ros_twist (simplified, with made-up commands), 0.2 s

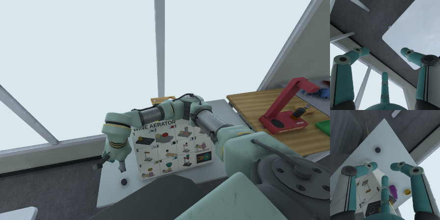R 401 13 160, 10 21 -97, 99 0 10, 34, tips 0 -28 145, 20 12 145, -20 12 145. L 492 502 277, 1 -1 -100, -84 55 -1, 81, tips 0 48 146, 42 -24 147, -42 -25 147. Base. Head -29 44. Camera 98 -38 687, 63 -36 -69, -49 -87 0

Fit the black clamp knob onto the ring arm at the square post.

right_twist: {linear: {x: -0.030, y: 0.073, z: -0.205}, angular: {x: -0.47, y: 0.17, z: 0.28}}
right_gripper: {position: 0.047}
right_thumb: {thumb_x: 0.000, thumb_y: 0.000, thumb_z: 0.000}
right_index: {index_x: 0.000, index_y: 0.000, index_z: 0.000}
right_middle: {middle_x: 0.000, middle_y: 0.000, middle_z: 0.000}
left_twist: {linear: {x: 0.000, y: 0.000, z: 0.000}, angular: {x: 0.00, y: 0.00, z: 0.00}}
left_gripper: {position: 0.082}
left_thumb: {thumb_x: 0.000, thumb_y: 0.000, thumb_z: 0.000}
left_index: {index_x: 0.000, index_y: 0.000, index_z: 0.000}
left_middle: {middle_x: 0.000, middle_y: 0.000, middle_z: 0.000}
cmd_vel: {linear: {x: 0.000, y: 0.000}, angular: {z: 0.00}}
head: {pan: 0.00, tilt: 0.00}
